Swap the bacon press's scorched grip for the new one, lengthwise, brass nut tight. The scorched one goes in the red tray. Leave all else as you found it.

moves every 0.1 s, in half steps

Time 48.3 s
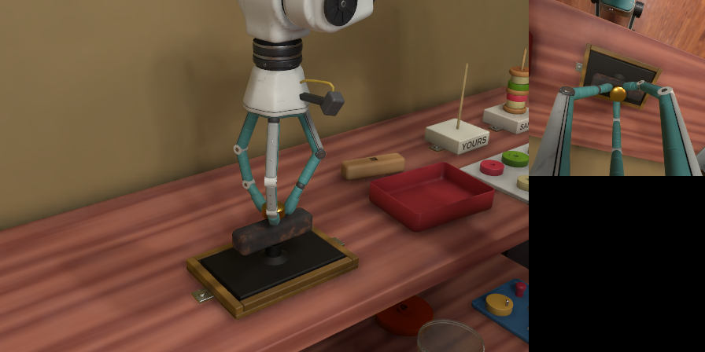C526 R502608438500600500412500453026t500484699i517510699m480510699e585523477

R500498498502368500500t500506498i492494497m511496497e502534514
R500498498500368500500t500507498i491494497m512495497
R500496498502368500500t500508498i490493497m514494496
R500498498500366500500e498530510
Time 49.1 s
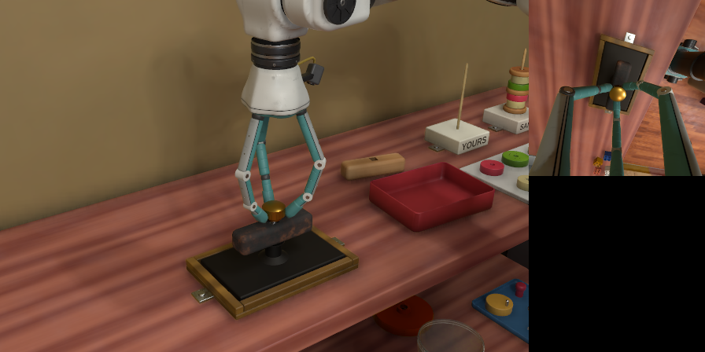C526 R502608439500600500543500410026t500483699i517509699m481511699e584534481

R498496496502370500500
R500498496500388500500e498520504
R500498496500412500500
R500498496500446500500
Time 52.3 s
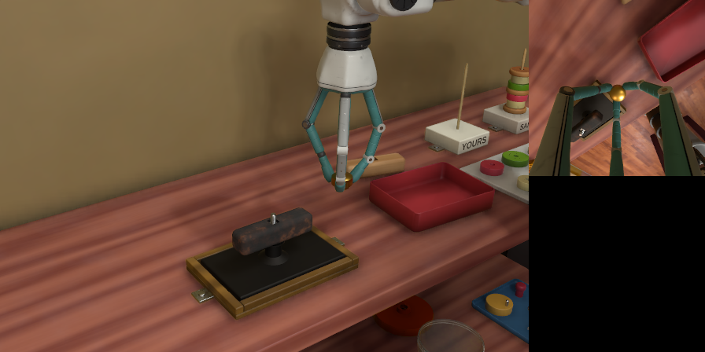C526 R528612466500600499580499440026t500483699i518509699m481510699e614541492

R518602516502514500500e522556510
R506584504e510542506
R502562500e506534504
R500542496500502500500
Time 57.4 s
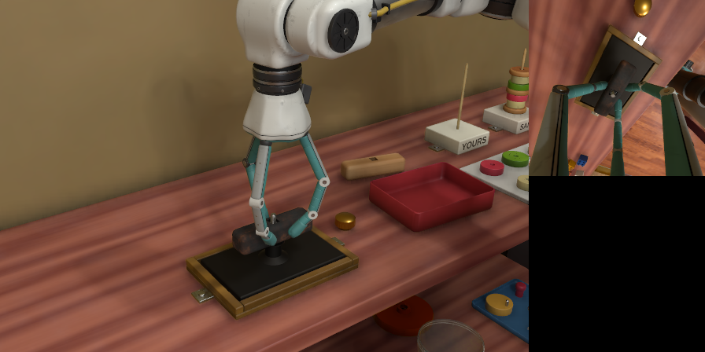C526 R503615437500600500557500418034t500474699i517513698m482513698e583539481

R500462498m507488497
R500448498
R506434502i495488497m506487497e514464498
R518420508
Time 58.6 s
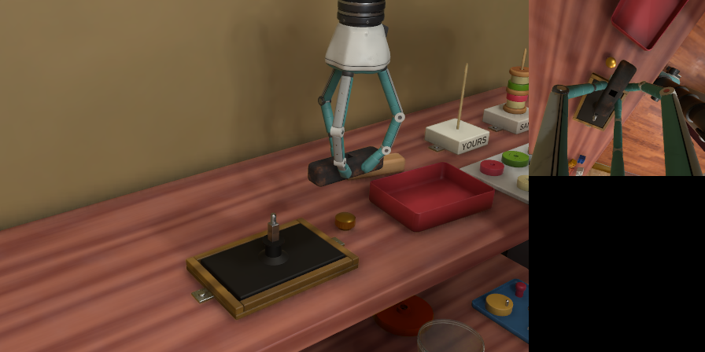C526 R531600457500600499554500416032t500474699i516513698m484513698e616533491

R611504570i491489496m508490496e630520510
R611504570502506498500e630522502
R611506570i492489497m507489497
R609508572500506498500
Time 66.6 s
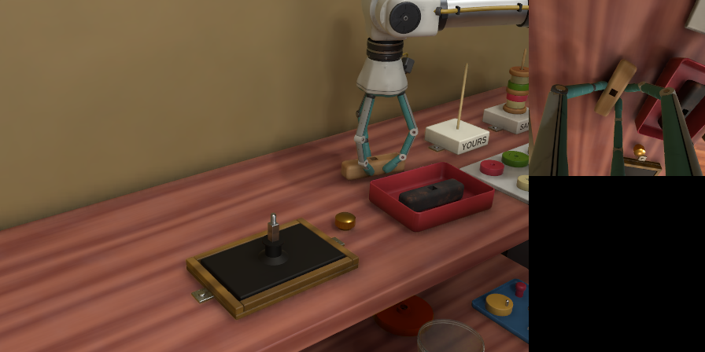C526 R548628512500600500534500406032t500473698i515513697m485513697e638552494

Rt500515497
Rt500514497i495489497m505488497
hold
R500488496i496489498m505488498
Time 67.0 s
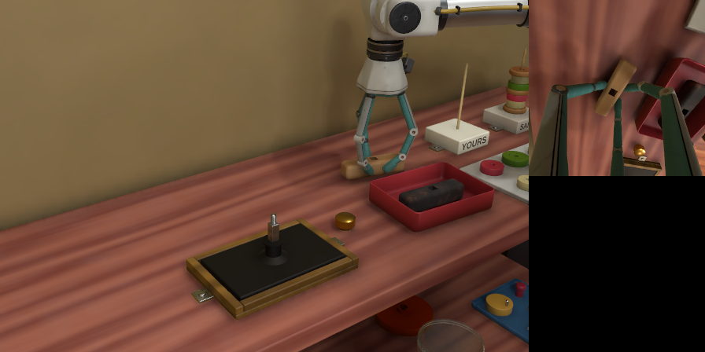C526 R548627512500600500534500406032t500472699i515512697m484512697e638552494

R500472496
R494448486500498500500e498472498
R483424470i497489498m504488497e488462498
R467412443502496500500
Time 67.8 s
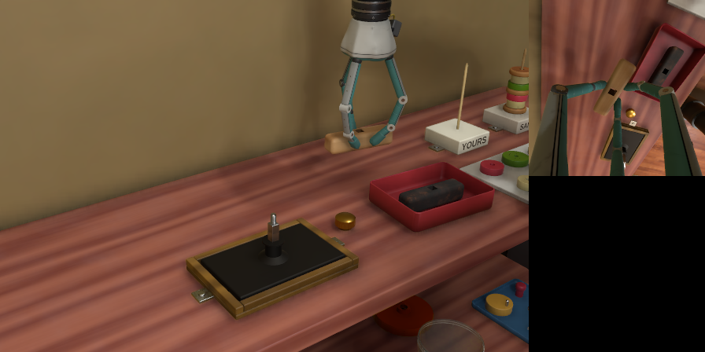C526 R537606495500600501540501408032t500471699i516511698m484511698e630542493

R432454385500488500500e434466493
R432468383500488500500e428470491
R428478381502486500500
R428486379500486500500
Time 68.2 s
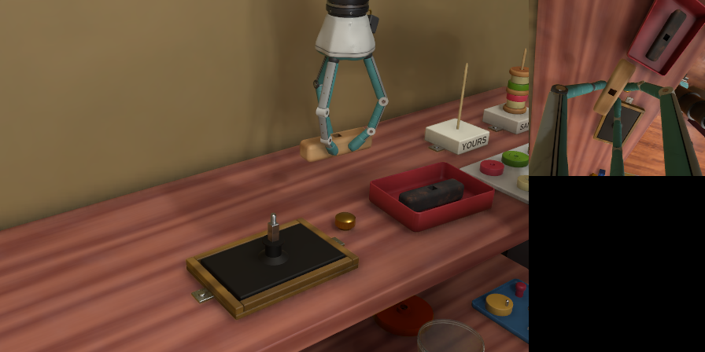C526 R526601475500600502546502411032t500471699i516511698m484511698e617536492

R426490377500486502500
R428492377500488502500e412486478
R428494377500488502500e407484468
R430494379502488500500
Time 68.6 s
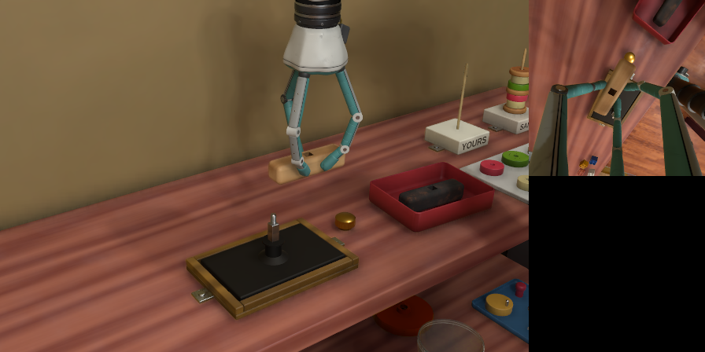C526 R513600455499600502553502415032t500471699i516511698m484511698e601534488

R432494385500490500500
R440502397500492500500
R451510417
R467518443
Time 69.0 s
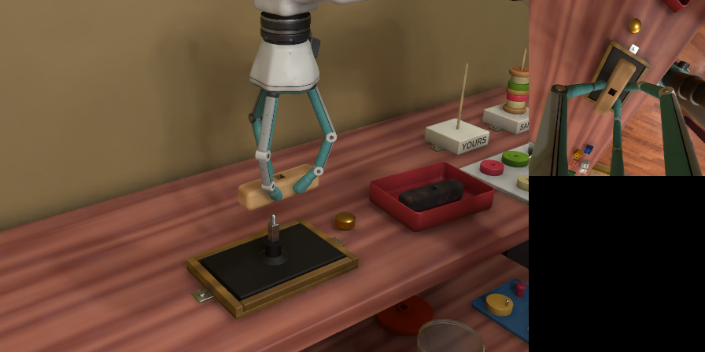C526 R504601439500600502556502417032t500471699i516511698m484511698e586532481

R483522468500498502500
R494518486
R500510494
hold
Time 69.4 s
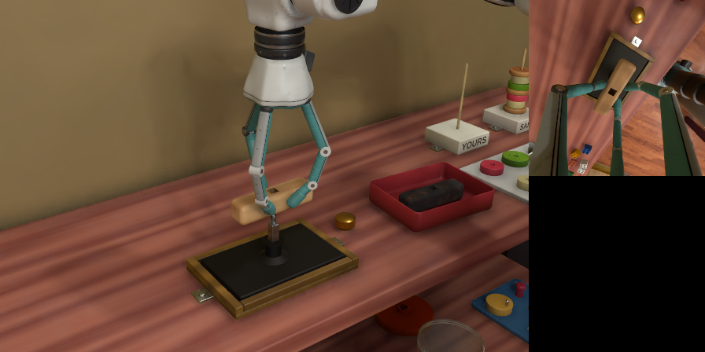C526 R503604437499600502557502418032t500471699i516511698m484511698e583534480

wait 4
R500498496
hold
R500502494500502500500
R500506494e504498502
R500510496
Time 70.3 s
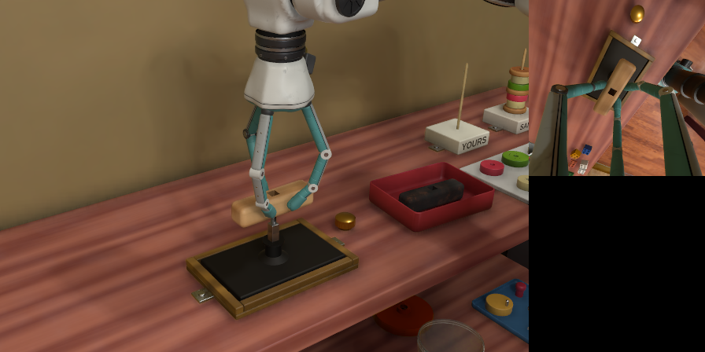C526 R503605437499600502556502417032t500471699i516511698m484511698e583534480

R500512496
R500512496
R500512496
R500512498
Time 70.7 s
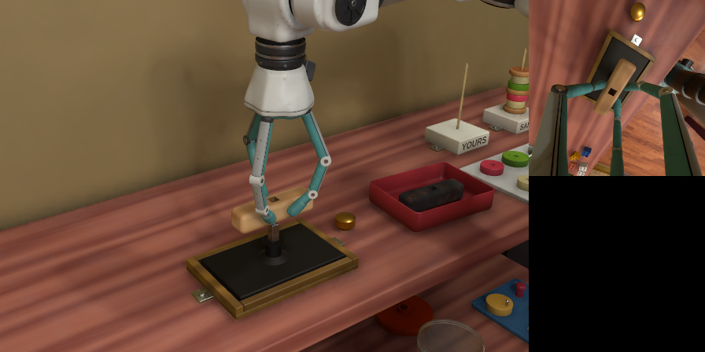C526 R503607436499600502556502417032t500471699i516511698m484511698e583535480

R500512498
R500512498
R500512496
R500512496
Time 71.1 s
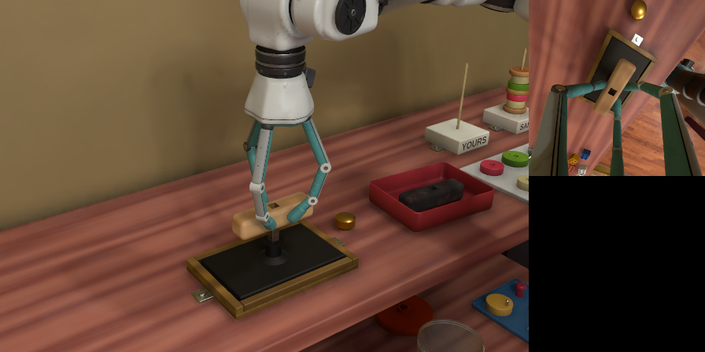C526 R503610436499600502556502417032t500471699i516511698m484511698e583536481

R500512496
R500512498
R500512498
R500512498
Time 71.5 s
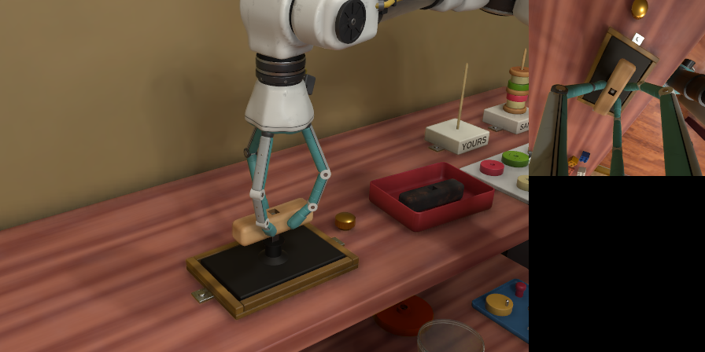C526 R503612436499600502556502417032t500471699i516511698m484511698e583538481

R500512496t500517495i500489498m502488497
R500512496
R500512498
R500512498
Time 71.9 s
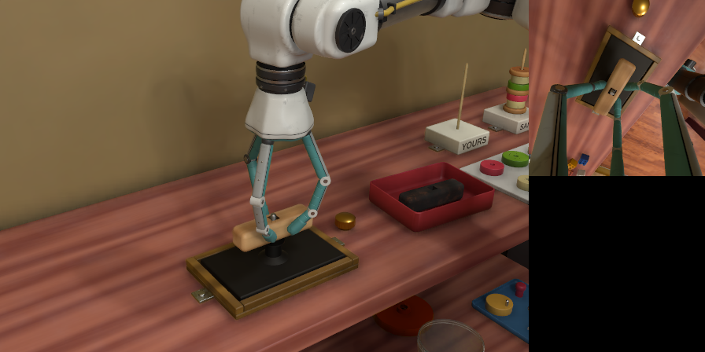C526 R503615436499600502556502417032t500471699i517510698m484511698e583539481

R500512498
R500510496
hold
hold
R500500498t500514497i499494499m502493499
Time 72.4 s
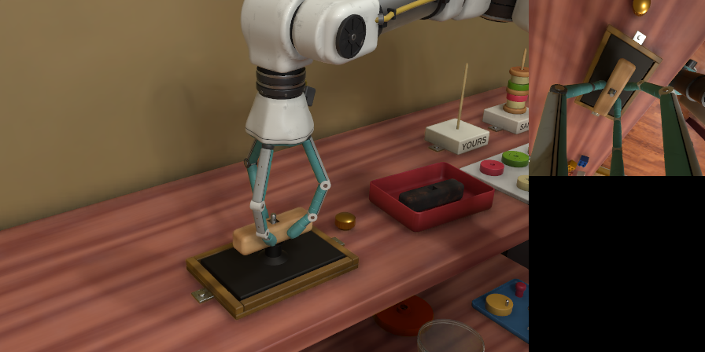C526 R503616436499600502556503417032t500471699i517510697m484511698e583540481

Rt500505499i500498500m500497500
R500498498500498500500t500499500i501500500m499500500
Ri501500500m499500500
Rt500498500i502500500m498500500
Rt500498500i503501500m497501500
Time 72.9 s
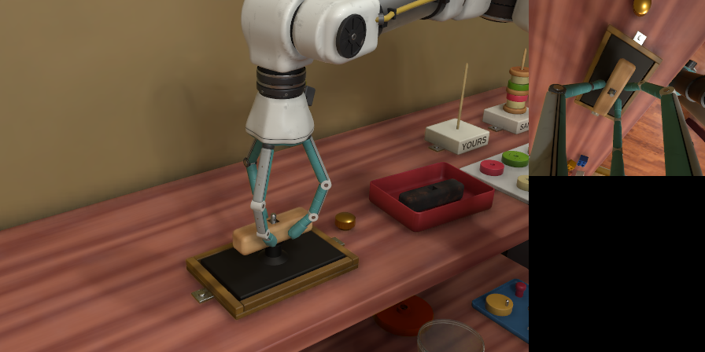C526 R503616436499600502557502418036t500468699i518511698m483512698e583540482

Rt500494500i509504500m492504500
Rt500494500i512506501m488506501
Rt500497500
R498492496t500501500i505503501m494502501
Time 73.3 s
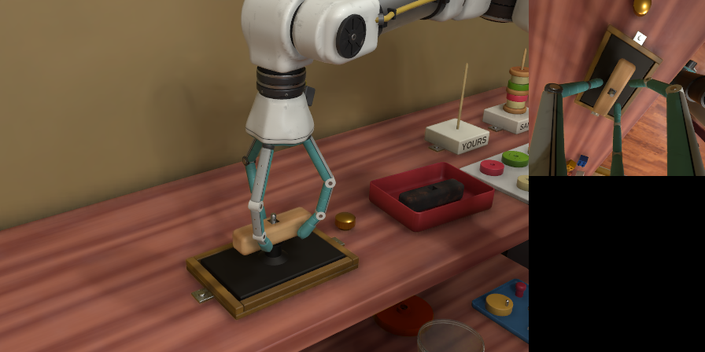C526 R503616436499600502557502418057t500463699i529517698m471518699e583540482

R498476496i502501501
R502454500500498500500
R508426506500490500500t500501501e518462500
R522418522500480500500
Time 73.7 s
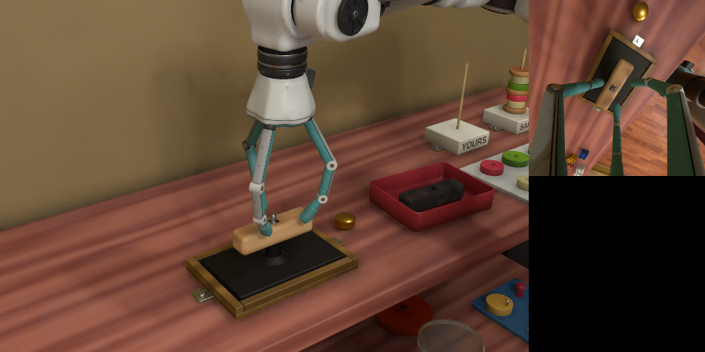C526 R503610437498600502558502419058t500464699i531518699m470517699e584537481

R545436545500468498500
R565464567500460498500t500504500i497498501m503498501
R579488583500454498500t500506499i496497500
R582502588500452498500t500506500i496497500m504498500e601522540
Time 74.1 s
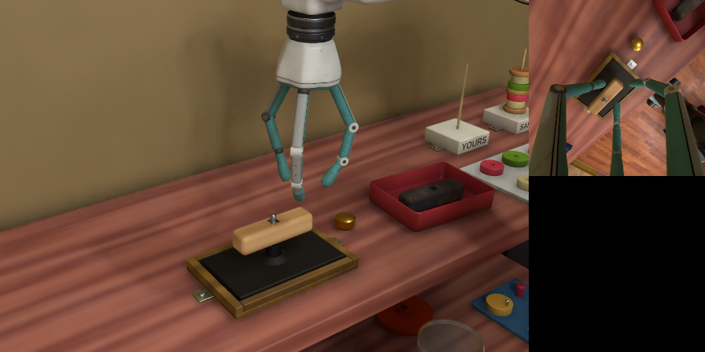C526 R514602449498600501576502435050t500470699i528516700m473516700e595535486

R582510588500450498500t500503499i497498499m503498499e605524536
R579522581500450498500t500506499i491495498m509495498
R569546571500450498500t500501500i499499500m501499500
R553570555500452498500t500505499i494497499m506497499
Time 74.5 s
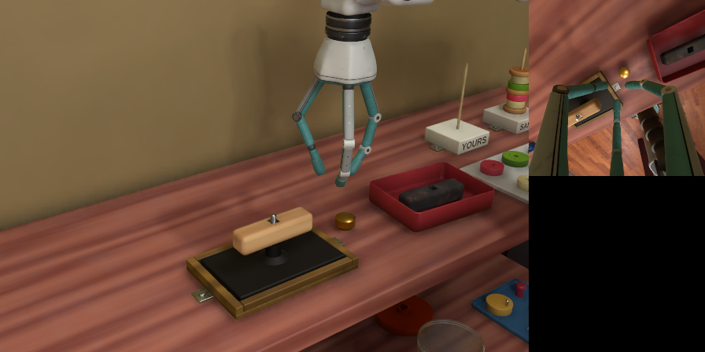C526 R526607463499600500591501459039t500474699i522513699m478513699e612540492

R535586535500456498500t500497501i503502501m497502501
R518582518500462498500
R508566506500472498500
R502544500502482498500
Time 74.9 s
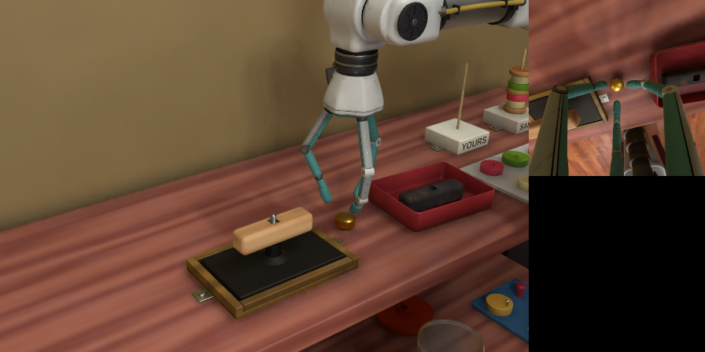C526 R530620466500600500598500479043t500472700i524514699m476514699e617549494

R500524498502490500500
hold
R500502498500498500500
hold
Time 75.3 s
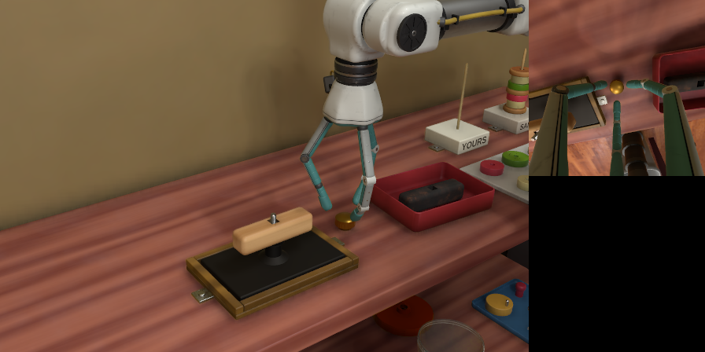C526 R530622466500600500598500482043t500472700i524514699m476514699e617551494

R500498498
hold
hold
R500512496t500502500i499499500m501499500e504502500
R500526498t500506498i493496498m507496498
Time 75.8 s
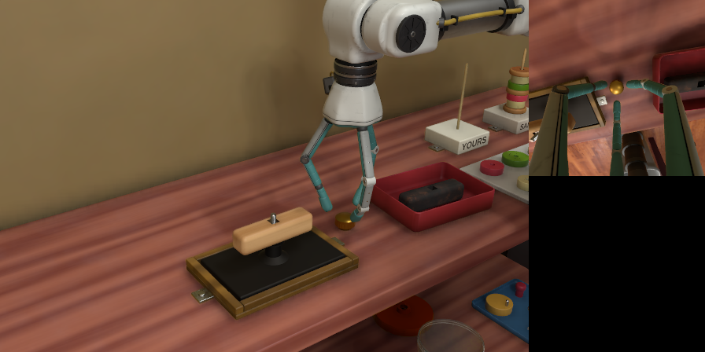C526 R530623466500600500598500482042t500473700i524514699m477514699e617551494

R500534498t500502500i499499500m501499500
R500532498
R500520498t500498501
hold
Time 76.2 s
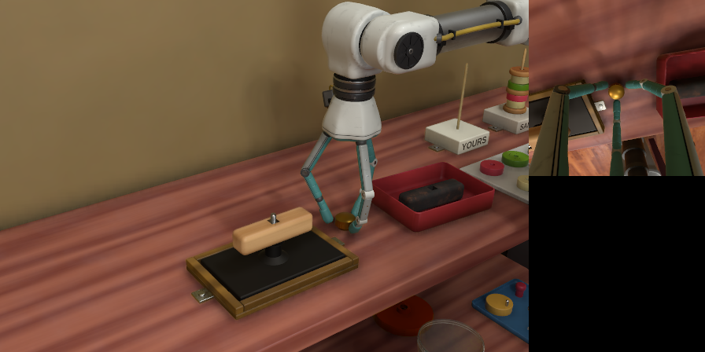C526 R530628467500600500598500482039t500474700i523513699m478513699e617553494

hold
Rt500503500i498499500m502499500
Rt500505500i496498500m504498500
Rt500505500
Rt500505500i496498500m504498500
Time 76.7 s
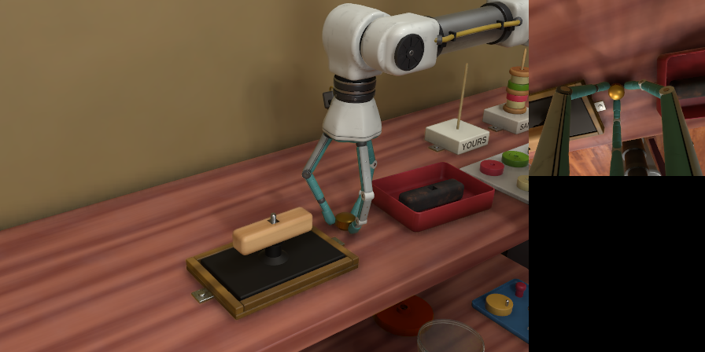C526 R530629467500600500598500482032t500478700i520511699m481511699e617554494

Rt500505500i496498500m504498500
Rt500500499i496498500
Rt500503499i497498499m503497499
Rt500508498i492495497m508494497
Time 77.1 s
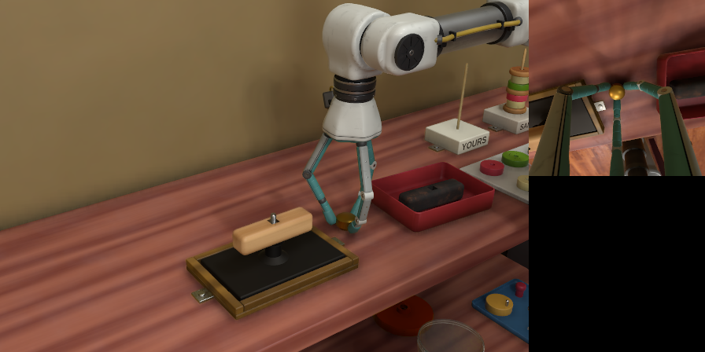C526 R530629467500600500598500482029t500479699i518510700m482510700e617554494

Rt500512497i488494496m512493496
Rt500510497m512493496
Ri489493496
hold
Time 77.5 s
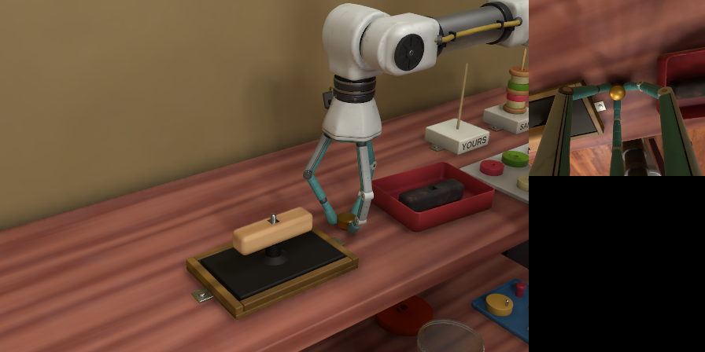C526 R530629467500600500598500482026t500482699i517510699m483511699e617554494

hold
R500482496
R500462496500496500500
R498432496500486500500
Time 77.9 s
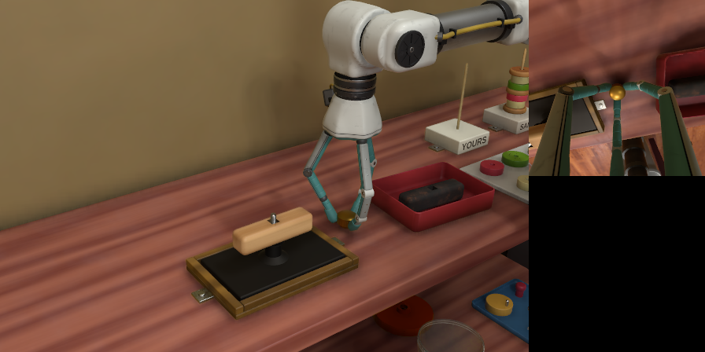C526 R530627466500600500598500483026t500482699i517510699m483511699e617553494

R496406496500474500500
R486392486500462500500e488446494
R475392472500456500500e470444489
R453410451500452500500e444452485
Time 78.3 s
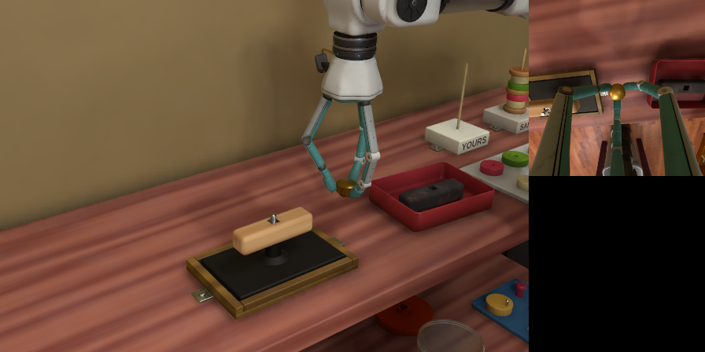C526 R528611465500600500600500501026t500482699i517510699m483511699e615545493

R437432435500452500500
R423456423500452500500
R417472416500452500500
R416482414500452500500e399494466
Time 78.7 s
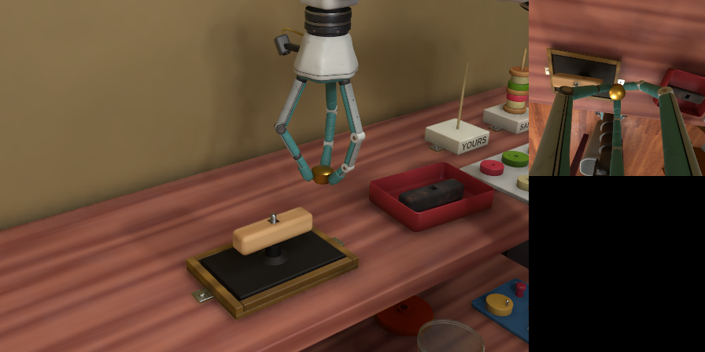C526 R517602454500600500596500528026t500482699i517510699m483511699e601540489

R416490414500454500500e403494462
R425500425502462500500
R437508437502472502500
R459514457
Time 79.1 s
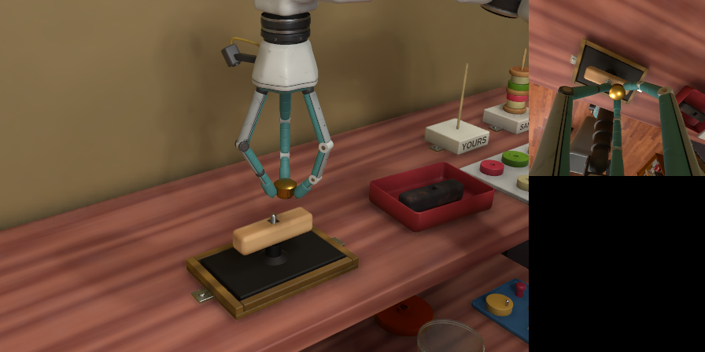C526 R504602441500600500587499550026t500482699i517510699m483511699e585539482

R478518476
R492518488
R498516494
hold
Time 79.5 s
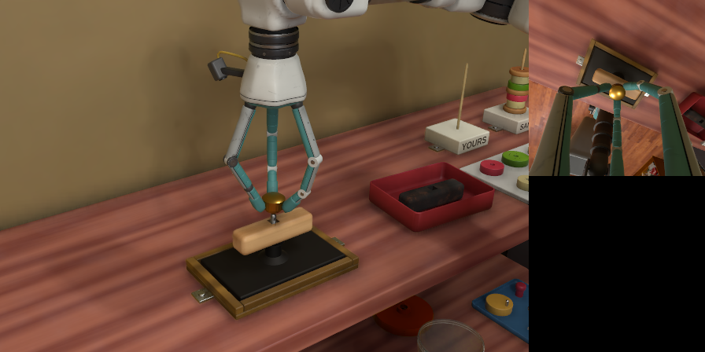C526 R501605438500600500585500552026t500482699i517510699m483511699e582541481

hold
hold
hold
R500498498t500508498i488494496m512492495
hold
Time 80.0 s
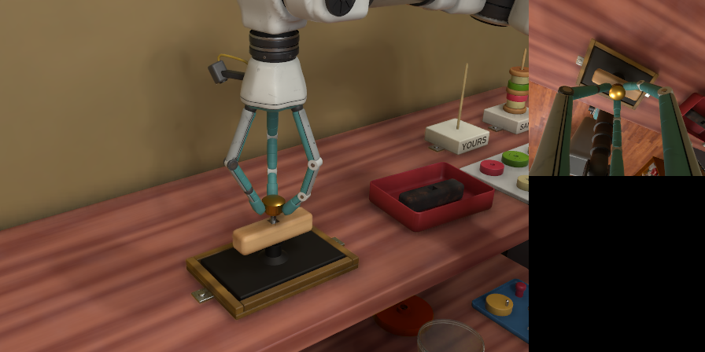C526 R501606438499600500585500552026t500482699i517510699m483511699e582542481

R500502498
R500504498
R500508496
R500508496
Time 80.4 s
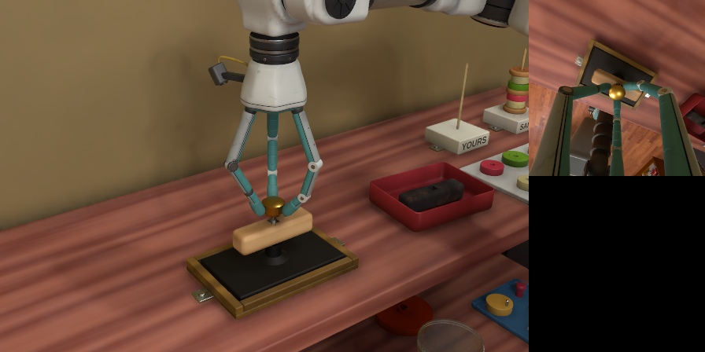C526 R501607438499600500585500552026t500481699i517510699m483510699e582542481

R500508496
R498508498
R498508498
hold
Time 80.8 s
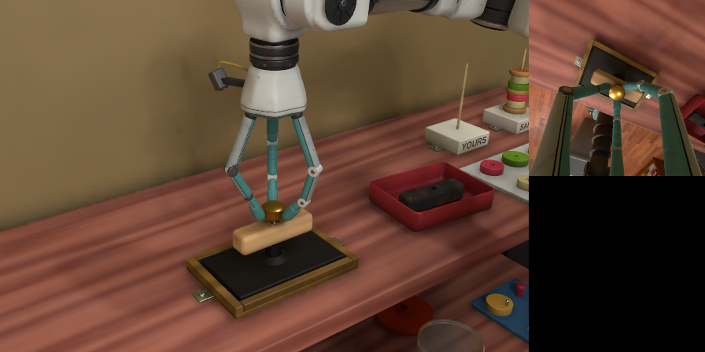C526 R501608438499600500585500552026t500481699i517510699m483510699e582543482

hold
hold
R500502498500522500500
R500502498500548500500e502492500
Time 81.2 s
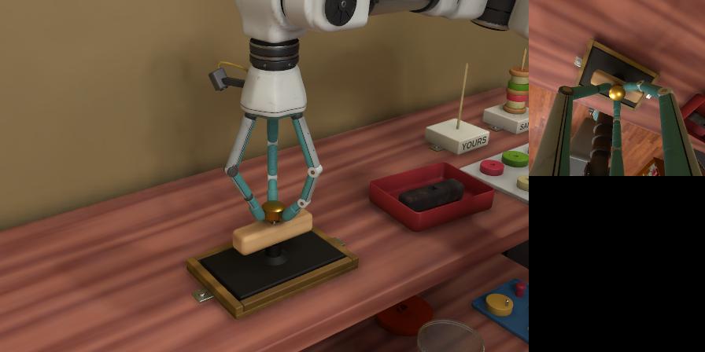C526 R501608438499600500587500550026t500482699i517510699m483510699e582543482

R500502498500586500500
R500502498500614498500e502482498
R500502498500632500500
R500502498500640500500e504480498
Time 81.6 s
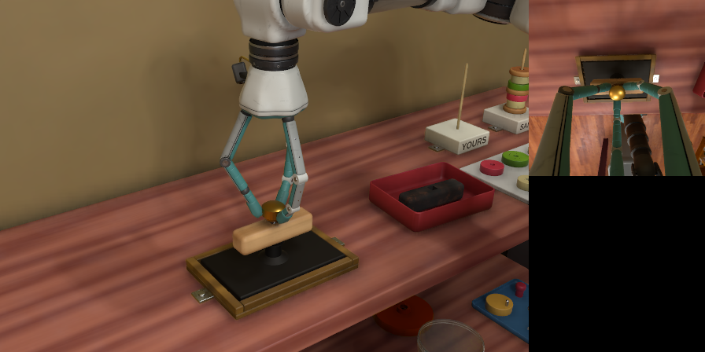C526 R501608438500600501600500496026t500481699i517510699m483510699e582540481

R502502500500644500500
R502502500498646500500e508474498
R502502498500646500500
R502502498500644500500
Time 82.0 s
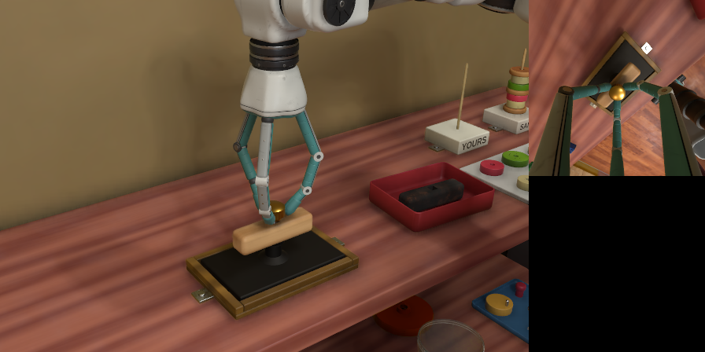C526 R501608439500600500565500424026t500481699i517510699m483510699e583536481

R502502498500644498500e504476496
R502502498500644500500
R502502498500644500500e506472494
R502502496500644500500
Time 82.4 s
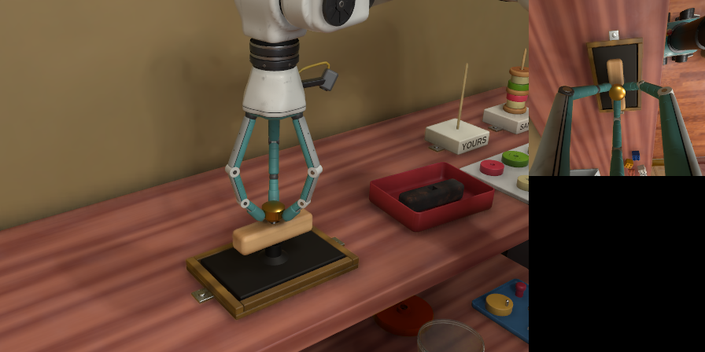C526 R502608439500600500490500401026t500481699i517510699m483510699e584532480

R502502496498646500500e502472492
R502502496498646500500
R502502496500646500500e504468490
R502502496500644498500
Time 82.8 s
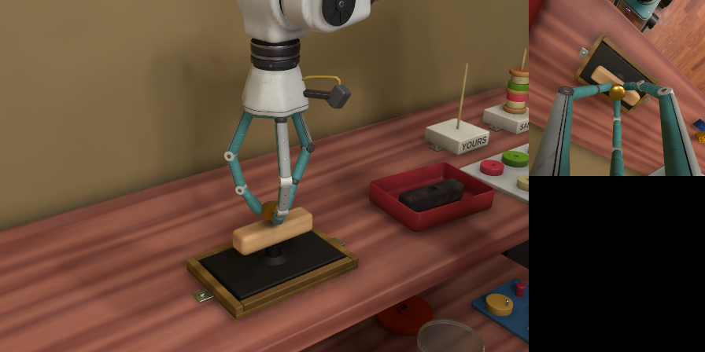C526 R502608438500600500420500440026t500481699i517510699m483510699e584527478

R502502494500644498500e500466486
R500502494500644500500
R500502496500644500500e502462484
R500502494500644500500
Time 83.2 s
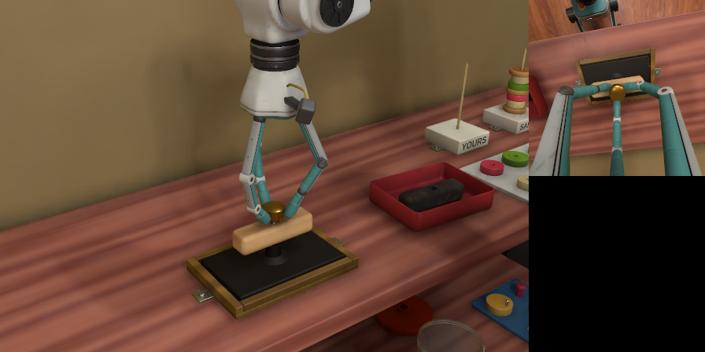C526 R502608438500600500401500517026t500482699i517510699m483511699e584521476

R500502496500644500500i489493496m511493497e500460480
R500502496500644500500
R500502496500644500500e496458474
R498502496500644500500
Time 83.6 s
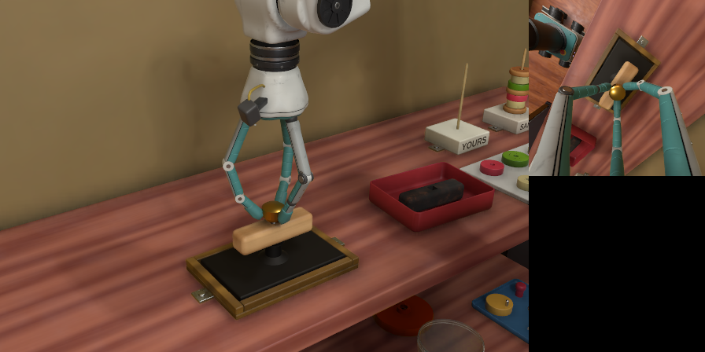C526 R502608438500600500445500584026t500482699i517510699m483511699e584514472

R498502496500646500500e497454468
R498502496500642500500
R498502496500622500500
R500502498500596500500t500506498i491495497m508494497e496468474
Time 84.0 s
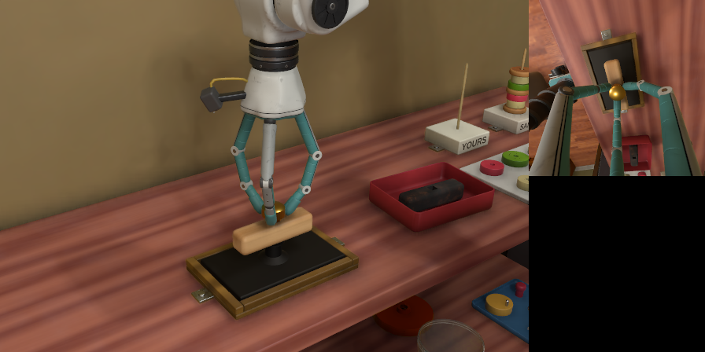C526 R501608438500600500521500598026t500482699i517510699m483511699e584506467

R500502496500560500500t500502499i497498499m503498499
R500502496500532500500t500499500i501500500m499500500
Rt500499500i501501500m499501500
Rt500498500i501501500m498501500
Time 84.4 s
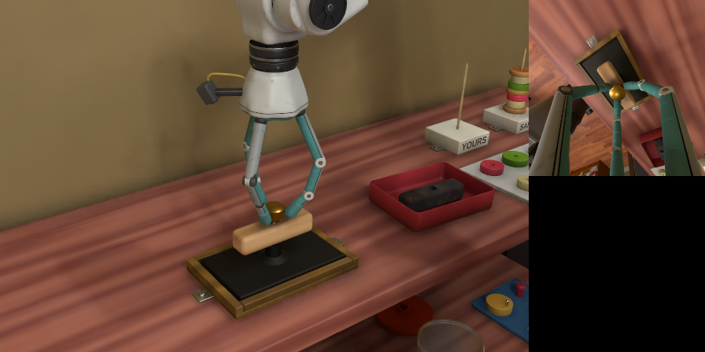C526 R501609438500600500546500589029t500480699i519511699m482512699e583503464

Rt500497500i501501500m498501500
Rt500494500i503502500m496502500
Ri504502500m497501500
Ri502501500
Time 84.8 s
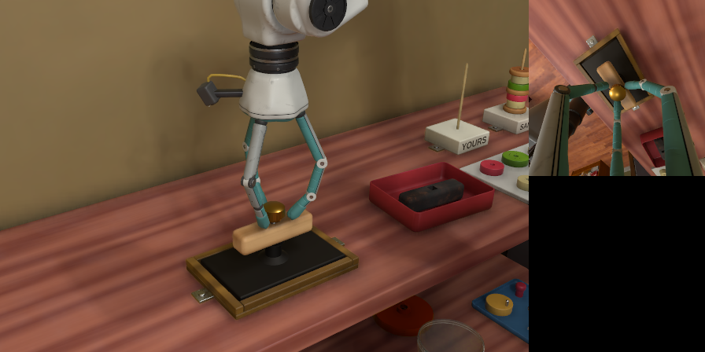C526 R501609438500600500547500588038t500475699i522513699m478514699e583503464

R500498498500488500500
R500498498500466500500
R500498498500436500500
R500498498500404500500e503536528
